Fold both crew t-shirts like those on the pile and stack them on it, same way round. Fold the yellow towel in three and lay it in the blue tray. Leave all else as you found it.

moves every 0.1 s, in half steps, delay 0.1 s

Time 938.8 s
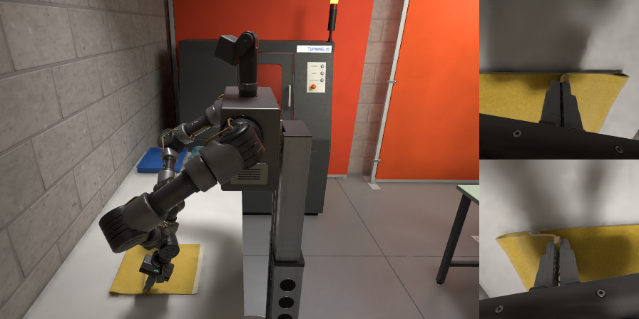C523 R409730545458591500591542500004e423626596 L417730479458591500409458500001e426626427

L506508497e511512492
hold
hold
hold
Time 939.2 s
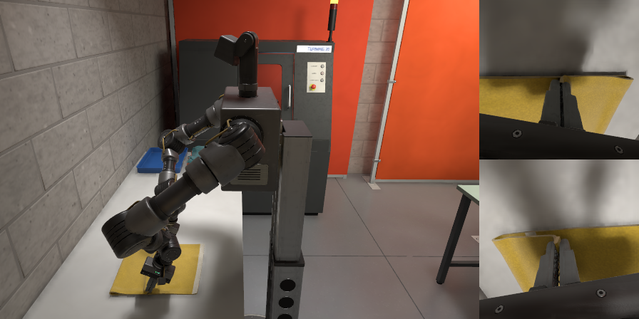C523 R410731545458591500591542500004e424627596 L418731478458591500409458500001e428629425

hold
R500498502500500502522 L502500498500500500519
hold
hold
hold
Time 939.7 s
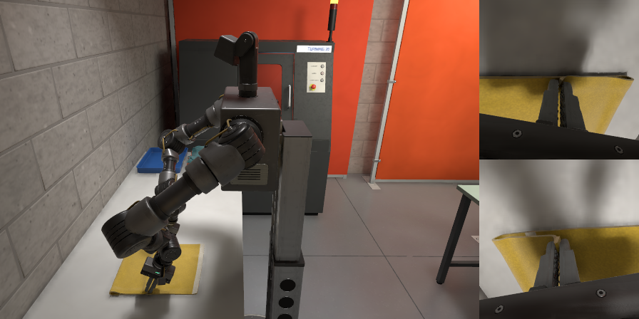C523 R410731545457590500590543500009e424627596 L418731478458591500409458500012e428629425

hold
hold
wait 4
R512500500502500498500 L508498500500500498500
R524498498501500494500 L514496501499500496500
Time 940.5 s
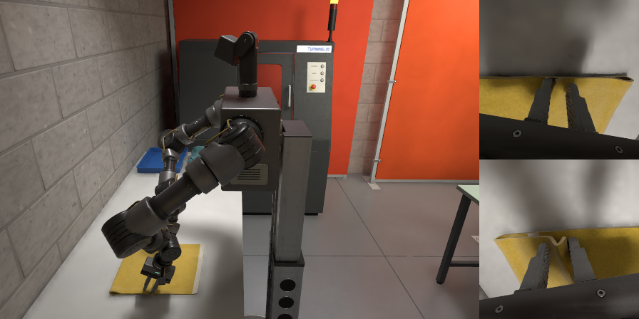C523 R410731546457590500590543500026e424627596 L418731478458591500409458500020e428629425

R542492498500500488500 L527488503500500490500
R551482499501500484500 L533478504499500484500
R557472500500500480500 L540466505500500480500
R559464499500500476500e494488503 L543456504500500478500e490486502
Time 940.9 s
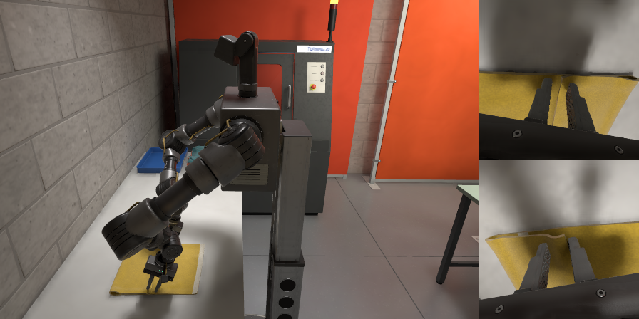C523 R417729545463593500593537500026e425628597 L422729479463593500407463500020e429630424

R561460501500500478500 L547456503500500480500
R561462499501500482500 L549460503499500482500
R561466501501500486500 L553466502499500484500
R563468500501500486500 L553468502499500486500
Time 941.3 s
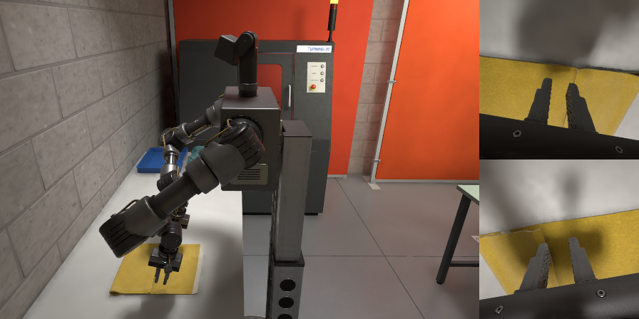C523 R428722545476597500597524500026e424626598 L431721479476597500403476500020e427627424

R561470499502500487500 L553474502500500488500
R557474500500500488500e495494483 L551480503498500488500e485488527
R547480499500500490500e490490481 L545486502498500490500e481484530
R535486502500500492500e490488481 L533490502499500492500e482484526
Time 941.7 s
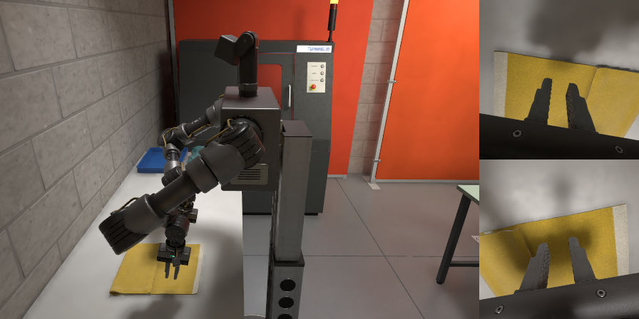C523 R440716545484599500599516500026e423626596 L441716479484599500401484501020e426627427

R520494500e493494485 L520494500e490492512
hold
hold
hold
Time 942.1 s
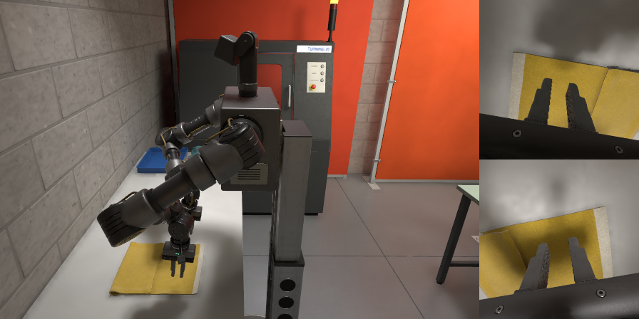C523 R444715545488599500599512500026e422624594 L446714480487599500401487501020e423624430

hold
R514502501500500498516 L513504502500500498522
R529508501 L527510505
R547514501 L544516506
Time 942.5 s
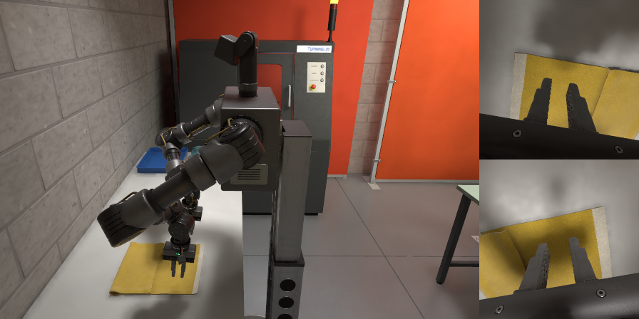C523 R446715545488599500599512500034e422624593 L447715480488599500401488501029e423625431

R555522500 L552522507
R555528502500500498500 L554528506502500498500
R551536503 L548536505
R537540503 L535540504
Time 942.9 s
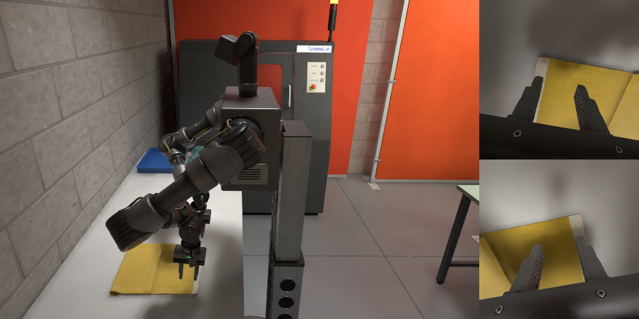C523 R455719545489599500599511500042e425630591 L456719481489599500401489501042e427631434

R525544501500500498500 L523544502500500498500
R512546500e518522509 L512546500e520520488
R504546501e516516509 L504546499
R500540500e514514508 L500540500
